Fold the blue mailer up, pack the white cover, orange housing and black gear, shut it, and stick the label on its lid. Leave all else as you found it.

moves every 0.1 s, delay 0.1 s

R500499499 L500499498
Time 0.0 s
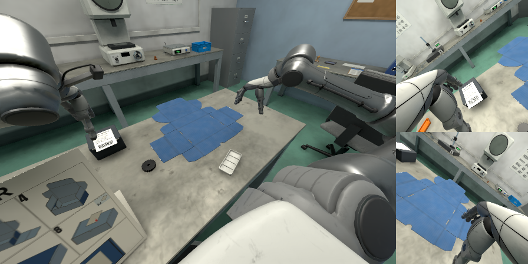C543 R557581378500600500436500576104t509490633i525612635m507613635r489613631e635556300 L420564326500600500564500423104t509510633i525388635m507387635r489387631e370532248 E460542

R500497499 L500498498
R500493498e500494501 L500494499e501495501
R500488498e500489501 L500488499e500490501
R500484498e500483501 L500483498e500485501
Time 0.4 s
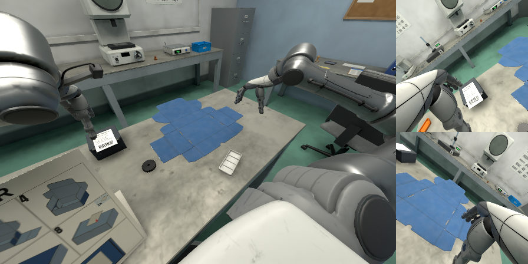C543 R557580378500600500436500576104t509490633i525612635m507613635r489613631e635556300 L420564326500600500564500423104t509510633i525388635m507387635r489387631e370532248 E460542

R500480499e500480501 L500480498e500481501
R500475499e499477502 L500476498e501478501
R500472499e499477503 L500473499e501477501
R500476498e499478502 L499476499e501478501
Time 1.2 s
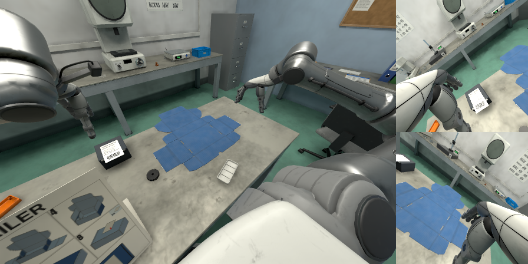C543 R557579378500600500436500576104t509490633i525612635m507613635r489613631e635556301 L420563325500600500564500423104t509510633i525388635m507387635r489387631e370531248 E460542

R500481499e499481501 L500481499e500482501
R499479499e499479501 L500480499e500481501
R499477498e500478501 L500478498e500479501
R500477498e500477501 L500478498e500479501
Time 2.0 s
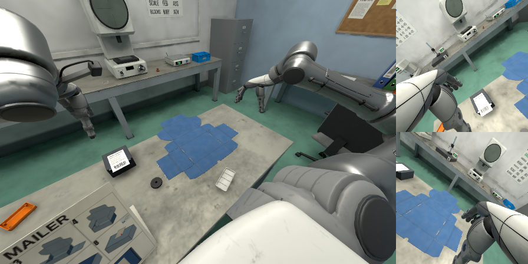C543 R557579378500600500436500576104t509490633i525612635m507613635r489613631e635556301 L420562326500600500564500423104t509510633i525388635m507387635r489387631e370532248 E460542

R500479499e500479501 L500480498e500481501
R500477498e500478501 L499478499e500479501
R500477498e500477501 L499477498e501478501
R500478498e499478501 L500478498e501479501
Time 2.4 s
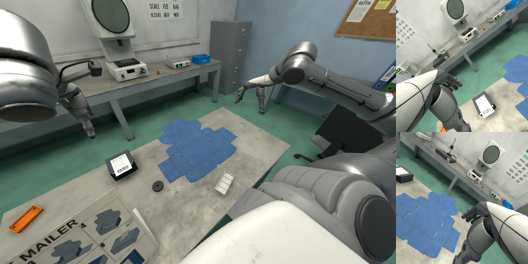C543 R557579378500600500436500576104t509490633i525612635m507613635r489613631e635557301 L420563326500600500564500423104t509510633i525388635m507387635r489387631e370532248 E460542

R500480498e500480501 L500481498e501482501
R500484499e500483501 L500485499e500485501
R500490499e500486500 L500490498e500489501
Re500492500 Le500495501
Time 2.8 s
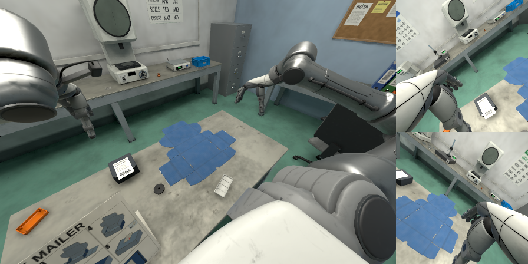C543 R557579378500600500436500576104t509490633i525612635m507613635r489613631e635555301 L420563326500600500564500423104t509510633i525388635m507387635r489387631e370531248 E460542

hold
hold
L500498499
hold
hold
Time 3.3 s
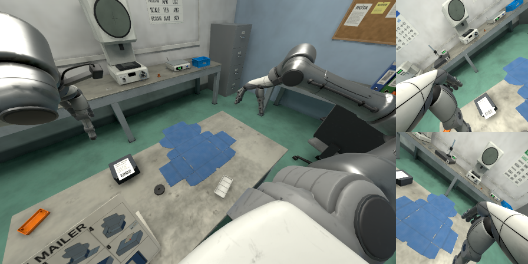C543 R557581378500600500436500576104t509490633i525612635m507613635r489613631e635555300 L420564326500600500564500423104t509510633i525388635m507387635r489387631e370532248 E460542

B500496500
R499498498 B499489500
B499481500
B499474499
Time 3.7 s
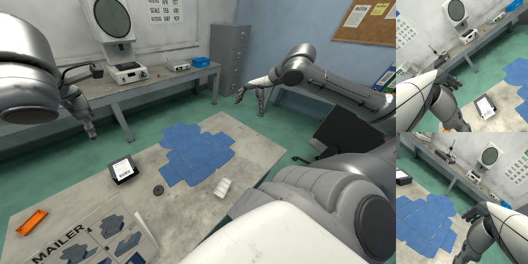C543 R558580378500600500436500576104t509490633i525612635m507613635r489613631e635555300 L421564326500600500564500423104t509510633i525388635m507387635r489387631e371532248 E460542

B499467499
B498460499
R501499499 B498454500
B497449500
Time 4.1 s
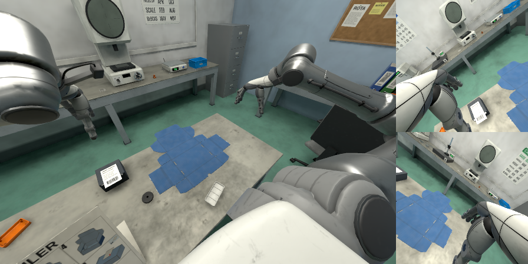C543 R557580378500600500436500576104t509490633i525612635m507613635r489613631e633555299 L421564326500600500564500423104t509510633i525388635m507387635r489387631e369531247 E460542

B497445499
B497442498
B497439499
B497439499
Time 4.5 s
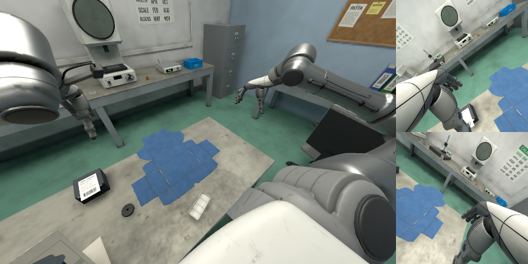C543 R557580378500600500436500576104t509490633i525612635m507613635r489613631e632555298 L420564326500600500564500423104t509510633i525388635m507387635r489387631e368531246 E460542

B497438499
B497439499
B498441499
B498444499
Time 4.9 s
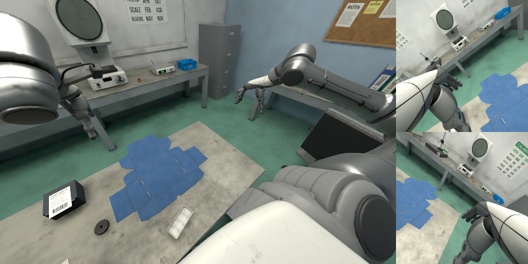C543 R557580378500600500436500576104t509490633i525612635m507613635r489613631e632555298 L420564326500600500564500423104t509510633i525388635m507387635r489387631e367531245 E460542

B497447499
B497452499
B498458499
B499464499
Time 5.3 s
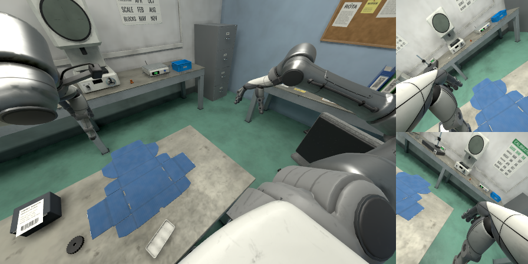C543 R557580377500600499436500576104t509490633i525612635m507613635r489613631e632555298 L420563325500600500564500423104t509510633i525388635m507387635r489387631e367532245 E460542

B499471500
B499479500
B499487500
B500494500
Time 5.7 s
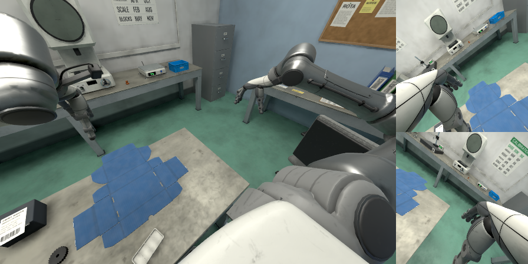C543 R557581377500600499436500576104t509490633i525612635m507613635r489613631e634555300 L420564325500600499564500423104t509510633i525388635m507387635r489387631e369532246 E460542

hold
hold
hold
hold
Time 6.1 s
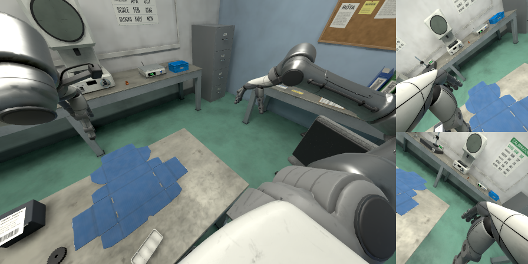C543 R557580378500600500435500576104t509490633i525612635m507613635r489613631e635555300 L420564325500600500564500423104t509510633i525388635m507387635r489387631e370532248 E460542

hold
hold
hold
hold
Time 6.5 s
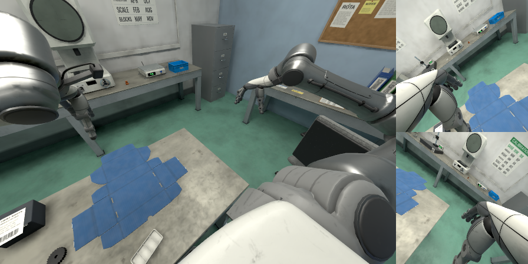C543 R557580378500600500436500576104t509490633i525612635m507613635r489613631e635555300 L420564326500600500564500423104t509510633i525388635m507387635r489387631e370531248 E460542

E507502
E529510
E562522
E594533
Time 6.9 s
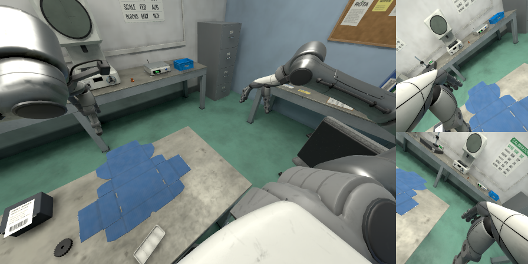C544 R567580374500600500440500580104t509490633i525612635m507613635r489613631e639555292 L427563331500600500559500419104t509510633i525388635m507387635r489387631e372531256 E464543

E614540
E616540
E598534
E565522
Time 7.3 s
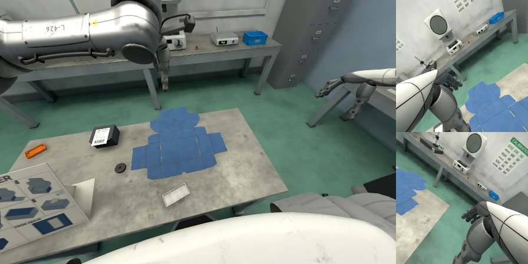C553 R625576331500600500483500599104t509490633i525612635m507613635r489613631e653551225 L481560355500600500517500401104t509510633i525388635m507387635r489387631e398527313 E490553

hold
hold
hold
hold
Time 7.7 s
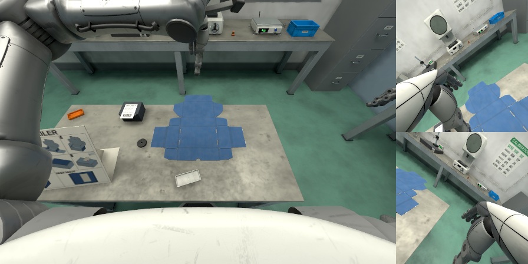C556 R640575309500600500499500600104t509490633i525612635m507613635r489613631e650550200 L502558357500600500500500400104t509510633i525388635m507387635r489387631e413526329 E500556

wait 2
L477502496498500500500t500499500i500501500m500501500r500501500e478490490
L455505493496499500500t501496501i500504501m500505500r500505500e455490481
L443506490495499499500t501493501i500507501m500508500r500508500e447498476
L443507490495499499500t502490500i500510500m500510500r500510500
